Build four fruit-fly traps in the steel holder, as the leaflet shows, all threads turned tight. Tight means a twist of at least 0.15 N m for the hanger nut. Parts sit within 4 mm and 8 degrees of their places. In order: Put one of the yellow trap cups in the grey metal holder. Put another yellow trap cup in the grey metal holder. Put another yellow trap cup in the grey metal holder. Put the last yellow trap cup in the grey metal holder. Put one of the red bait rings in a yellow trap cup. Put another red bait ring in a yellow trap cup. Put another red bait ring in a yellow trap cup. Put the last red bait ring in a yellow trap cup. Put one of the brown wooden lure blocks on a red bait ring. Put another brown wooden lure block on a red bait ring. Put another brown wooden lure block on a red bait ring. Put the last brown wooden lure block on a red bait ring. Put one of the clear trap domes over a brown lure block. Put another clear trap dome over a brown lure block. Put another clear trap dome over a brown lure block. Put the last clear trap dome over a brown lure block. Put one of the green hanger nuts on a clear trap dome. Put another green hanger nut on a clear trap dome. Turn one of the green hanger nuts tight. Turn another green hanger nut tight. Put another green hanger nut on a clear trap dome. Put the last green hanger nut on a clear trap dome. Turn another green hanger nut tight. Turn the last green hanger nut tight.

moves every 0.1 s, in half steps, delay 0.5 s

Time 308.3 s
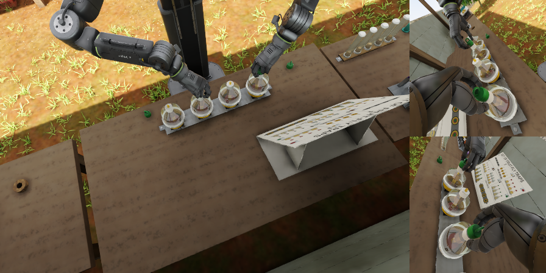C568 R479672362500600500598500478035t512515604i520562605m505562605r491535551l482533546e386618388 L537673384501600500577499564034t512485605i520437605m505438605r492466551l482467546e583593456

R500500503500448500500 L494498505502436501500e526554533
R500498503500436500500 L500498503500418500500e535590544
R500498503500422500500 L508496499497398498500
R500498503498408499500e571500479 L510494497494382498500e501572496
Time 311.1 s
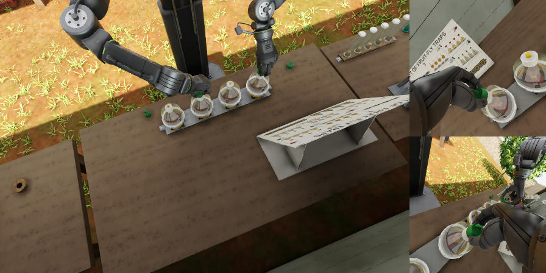C568 R479673361498600499590502544020t512523604i520556605m505554605r491534554l482533548e398610381 L537673384501600501495499600020t514476604i520444605m505444605r492466553l483467548e582595455

R499498504500548497500e487502505 L502498497498548499500t500486496i499506499m499507498r499500498
R499498504500550500500t504519494i499490497r500501498l500501498 L500498500498552499500t500484495i499507498m499508497r500500498l500499498
R499498504502568501500e495508504 L499500502500576500500t500486496i499506499m500507498r500499498e522606528
R500498503500592500500e503534507 L499500504502600501500t500483495i499508498m500509497
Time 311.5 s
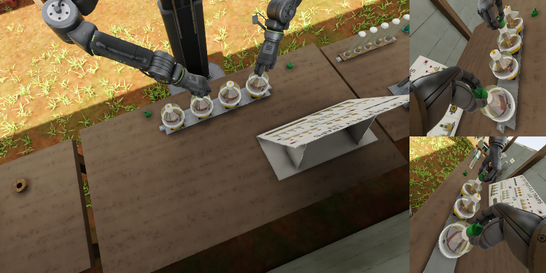C568 R479673361499600500600501495019t512523604i519555605m504554605r492534551l482533546e389606383 L537673385500600501548499588019t513476604i520445605m506444605r492466550l483467546e582585455

R502500501498610499500r500501498l500501499 L500498507500620503500t500481494l500499499
R501500498497620498500 L498498506499630504500t500480493i499509497m500510496r500499499
R500498497497616498500e551546494 L495498504501626506500e452542429
R498498499498604499500e564522486 L495498504502612504500l500499500
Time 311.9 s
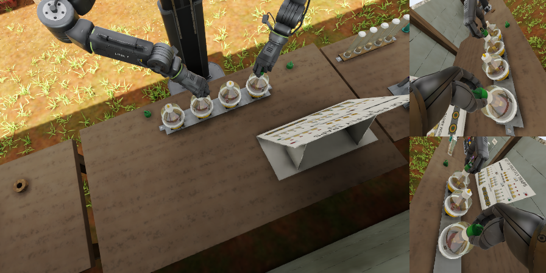C568 R479673362499600501595501468019t512523604i520555605m504554605r492534549l482534544e387606384 L537673384502600500570498571020t513477604i520444605m505444605r492466548l482467544e582589455

R500498500498572499500 L496498502500578503500
R499498502497540500500 L498498503
Lt500483494i499507498m500508497r500499500
L499498504501506498500t500486496i499505499m500507498
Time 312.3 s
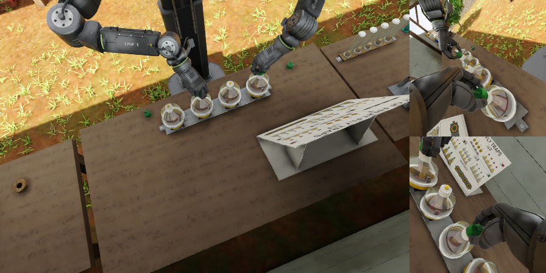C568 R479673362500600501557501418019t512523604i520555605m504553604r492535547l482535543e391614384 L537673384501600500600499509019t513477604i520445605m505444605r492465547l482466543e579602450

hold
hold
hold
R500498500500496500500t501511497i499494498m500495498e503486495 L498498503500496500500t500492498i499503499m500504499
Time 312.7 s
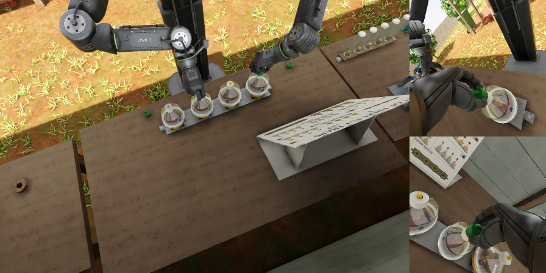C568 R479673361500600500528500404019t512523604i520555605m504553604r492535547l482535543e397616383 L537673384500600500597500475019t513477604i520445605m505444605r492464547l482465543e574603444

R499496502502490501500t500501500i500499500m500499500e499480494 L498496503500490500500t500499500i500501500m500501500
R499496502502472501500t500499500i500501500m500501500 L498496503498472499500t500501500i500499500m500499500
R499498502500450500500t500499500i500502500m500502500 L499498502498450499500t500501500i500498500m500498500e524490529
R499498504500420500500t500499500i500502500m500502500 L500498503498420499500t500501500i500497500m500498500
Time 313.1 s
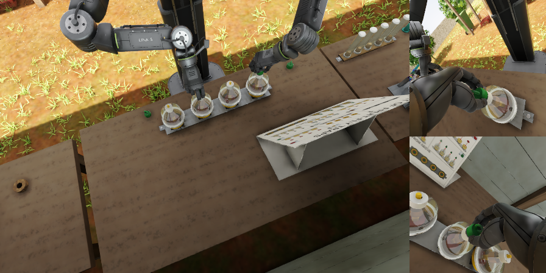C568 R479673362500600500528500404019t512523604i520555605m504553604r492535547l482535543e397616383 L537673384500600500597500475020t513477604i520444605m505444605r492464547l482465543e573603443

R499498504501394498500t500498500i500503500m500503500e454458507 L500498503500394500500t500502500i500497500m500497500e544472560
R498498503501380498500t500495500i500505500m500506500r500500501l500500501 L500498503499380502500t500505500i500495500m500496500r500500501l500500501
R498498503501380498500t500495500i500505500m501506500r500499505l500500503e480466501 L500498503499378502500i500497500r500501503l500502504e526440543
R498494499501396496500t500497500i500502500l500499503e500454493 L498498503498396503500i500498500r500503504l500501503
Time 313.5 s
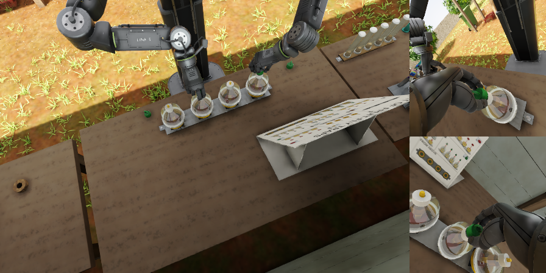C568 R479672361499600500546501411023t513521604i520558605m504555605r492535547l482535543e395612382 L537672384501600500600499494024t513479605i520443605m505442606r492464547l482465543e576603446

R500494497499416494500r500499503l501498504 L496496502498416503500r500502505l501502504
R501494496499432494500r500500502l500499503 L496496502498430503500r500500503l500500503e485430482
R501498498500438497500r500500502 L497496505499438502500r500500503e495468497
R500498500500430500500 L494498505500430503500l500500501
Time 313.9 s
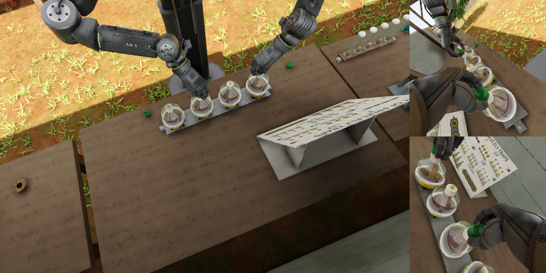C568 R479673362497600501591503459033t512516604i520563605m505561605r492534550l482535545e388606383 L537673384502600501582498557032t513483605i520438605m505438606r492465549l482466545e583596456

R500498503500406500500r500500502l500500501 L497500505499408502500r500500502l501501502
R501496506501386498500 L503498500496384499500
R503496507502372497500r500500502l501499502e588528483 L508494496494370498500e495570489
R501498506502372497500 L506492495494370498500e479552463
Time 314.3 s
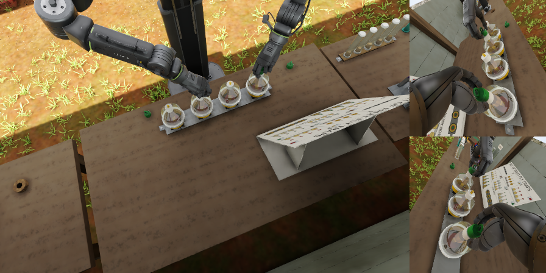C568 R479673361499600500600501495034t512516604i520562605m505562605r492534553l482534548e390602382 L537673384501600501556499583033t513484605i520438605m505437606r492466553l482466548e582585455

R500498503502382497500e609492484 L502494497494380498500e467536443
R500496503501406498500e597480487 L498496499497406498500e465518441
R499496502500442500500 L498498503498442499500
hold
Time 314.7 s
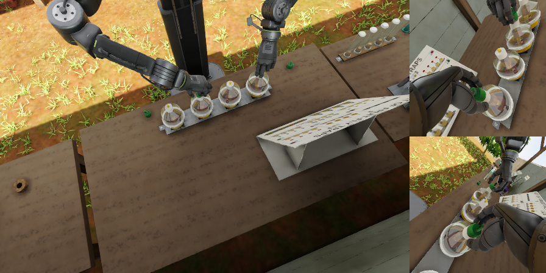C568 R479673362498600500586502552034t512516604i520562605m505562605r492534555l482533549e398608380 L537673385500600502500498600033t513484605i520438605m505437606r492466555l482467550e584597458

hold
R498498503 L499498502
hold
Rt500502500i500498500m500498500 Lt500497500i500502500m500503500
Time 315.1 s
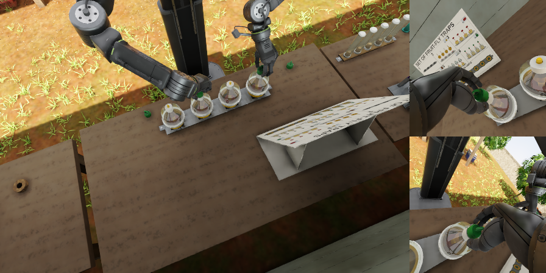C568 R479672362500600501542499591034t512516604i520562605m505562605r492534556l482533550e413606378 L537672384500600500444500583033t513484605i520438605m505437606r492466555l482467550e579601450

R499500502500502500500t500505500i500495500m500496500 L499500502500502500500t500495500i500505500m500506500
R499498504498506499500m500496500e502492497 L500500503501506498500t500495500
R499498504498508499500t500505500i500495500m500496500e500486497 L500498503501508498500t500495500i500505500m500506500
R499498504500510500500t500504500i500495500m500496500e498486499 L502498501500510500500t500495500i500505500
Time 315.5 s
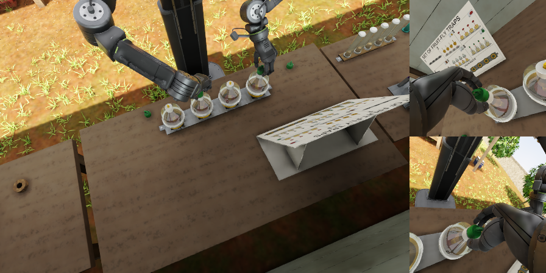C568 R479672362500600500540500592034t512516604i520562605m505562605r492534556l482533550e414605378 L537672385500600500442500582033t513484605i520438605m505437606r492466555l482467550e579601449

R498498503500522500500t500504500m500496500e490490498 L500498500500520500500t500496499i499501500m500503499
R499498502500540500500t501506498i500498499m500498499r500500499l500500499 L499498502500538500500t501488497i499504499m500506497r500500499l500500498
R499500502500572500500t502514496i499495498m500496498r500500497l500500498 L499500502500568500500t501481493i499507497m500509495r500500497e524478536
R499500502500604500500t503521493i498491497m500492497 L498500503500600500500t501480493i499509497m500510496
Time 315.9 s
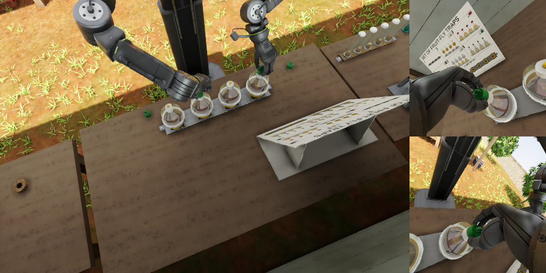C568 R479672362500600500542500591025t513520604i520557605m505558605r492534556l482533550e413604378 L537672385500600500444500583024t513479605i520443605m505443606r492466555l482467550e579601450

R498498503498624499500t503519494l501500498 L498498503500618500500t500479493i499510497m499511496l501500498
R498498503498630499500t503519494i499489497m499491497r500500498l501500498 L499498504502622501500r500500498
R500498503500612497500r500500498e457444509 L499498502499606502500r500500498l501500498e501450506
R500498503501586496500r500500498l500500498 L501498498498582503500r500500498l500500498
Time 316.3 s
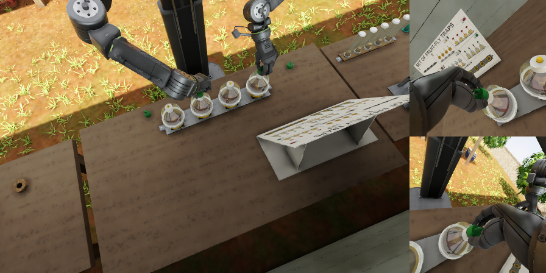C568 R479672362499600500561501580021t512522604i520556605m505556605r492534555l482533549e409602378 L537673384501600501462500593020t514477604i520444605m505444605r492466554l482467549e581599453

R502498504501566496500i498490497m500492497r500500498l500500498 L502498497498562503500e486458478
R500498503500556497500 L502498497497552500500r499500498l500500498e490480483
R499498504501552498500t504519494r500500498l500501498e541430497 L501498498497548500500t501481494r499500498
R499500509503558500500 L499498502500556500500t500486496i499506499m501508498l500499498
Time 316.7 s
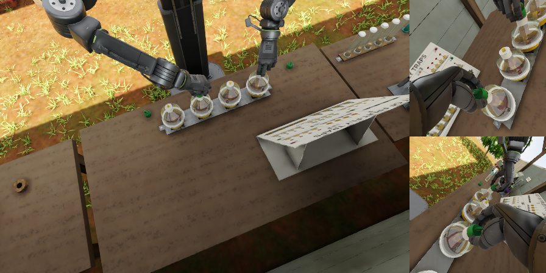C568 R479673362498600499598502521020t512523604i520555605m505555605r492534552l483533547e396596380 L537673385501600502528498596019t513477604i520445605m504445605r492466551l483467547e584592458

R500500507503578500500 L498498503500576500500r500499499
R499500502500600500500r500501498l500501499 L495498504502596501500t500484495i499507498m500509497r500499499
R499498492496622499500 L496498502500614503500t500481494i499509497m499510496r500499499l500499499
R500498490494634498500e523574494 L496498502499624504500t500479493m499511495r500499499
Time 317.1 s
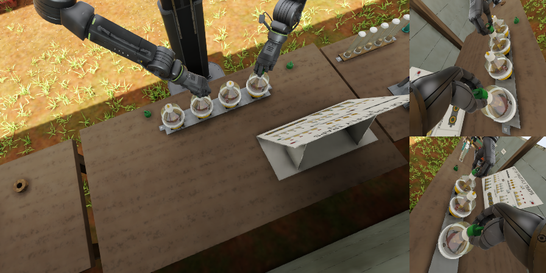C568 R479673362499600499599501485019t512523604i520555605m505555605r492534550l482533545e399583379 L537673384501600500558499581019t513477604i520445605m504445605r492466549l482467545e583587456

R500498493494630498500e558544487 L496498502499622504500e452538429
R500498497497618498500r499501499e576520485 L498498503500612503500r500499499l500499500
R499498502498582499500 L496498502499578502500m500510496
R496498502497546500500 L496498502500542500500
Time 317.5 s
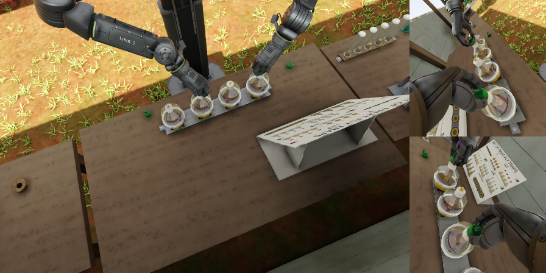C568 R479673363498600502573502431020t512523604i520555605m505555604r492535548l482535543e394594380 L537673384502600501594498535019t513477604i520446605m505445605r492465547l482466543e582599455

hold
hold
hold
R499498502
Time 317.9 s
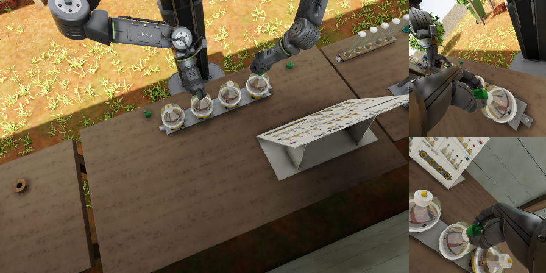C568 R479673362501600500520500402020t512523604i520555605m505555604r491535547l482535543e403599378 L537673384500600500598500478019t513477604i520446605m505445605r492464547l482465543e575604445

R499498502500498500500t502511497i499494498m500496498 Lt500488497i499505499m500506498
R500498503500494500500t500501500i500499500m500499500 L499498504500496500500t500499500i500501500m500501500
R500496503502484501500t500499500i500501500m500501500e493488500 L499498504500484500500t500501500i500499500m500499500
R499498502502464501500t500499500i500502500m500502500 L499498504500464500500t500501500i500498500m500499500
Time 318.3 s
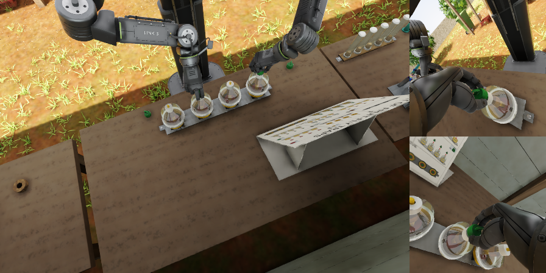C568 R479673362500600500516500401020t512523604i520555605m505555604r491535547l482535543e405600378 L537673384500600500597500475019t513477604i520446605m505445605r492464547l482465543e574604443

R499498502500438500500t500499500i500502500m500502500 L500498503500438500500t500501500i500498500m500498500
R499498502500408500500t500498500i500502500m500503500e447472509 L500498503500408500500t500502500i500497500m500497500e540482555
R498498503501386498500t500495500i500504500m500505500r500499502l500499502 L500498503498386499500t500505500i500495500m500494500r500500501l500500501
R497498505503374500500i500504500r500499505l500499503 L500498503498374499500t500504500i500495500r500502505l501502504
R498498503501382498500e492442504 L499496502497380500500r500501504l500501503e525436534
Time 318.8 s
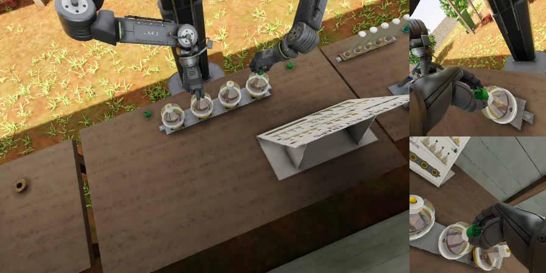C568 R479672362499600500525501403023t512521604i520557605m505556605r491535547l482535543e404598378 L537673384500600500599500483023t512480605i521444605m505443606r492464547l482465543e575604445

R500496500501404496500l501499504 L496496502498404503500i499498500r500501506l501502505
R501494498499428494500t501500500r500500502e541432497 L496496502497428505500
R501494496498444496500l501499503e531462497 L498496503498442503500r500501504l501501503e496458495
R501494496497450498500r500500502 L497496505499448502500r500500502
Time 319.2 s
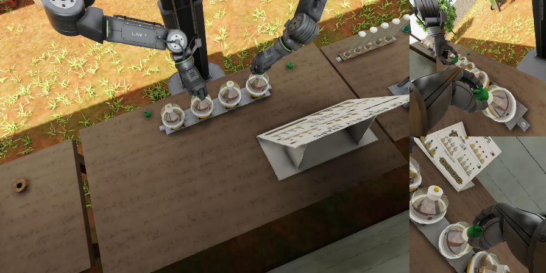C568 R479673362498600501575503434031t512517604i520561605m505561605r491534549l482534545e396593380 L538673384503600501591497542032t512483605i521439605m505438606r492465548l482465544e582599455

R501498498498442499500 L495498507500442500500l500500501
R498498503500420500500r500500502 L496498502500420500500
R497498505501398498500 L500498500498398499500
R497496505502380497500e533582494 L503496495496380499500e492558487
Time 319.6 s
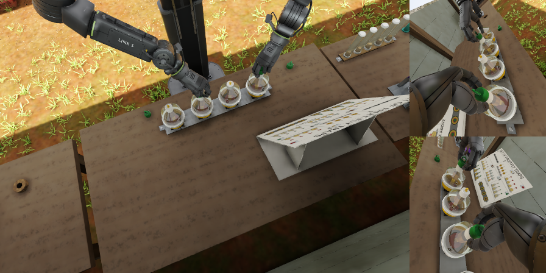C568 R479673362499600501597501477033t513516604i520562605m505562605r491534553l482533549e399583380 L538673384501600500560499580034t512484605i520437605m505437606r492466554l482467549e583588456

R499498504503374495500 L505496496494372498500
R501498506503380495500 L502496497494378498500
R499498504502396497500e587524490 L500496500496396499500e465524441
R499498504501430498500 L498496503497432498500
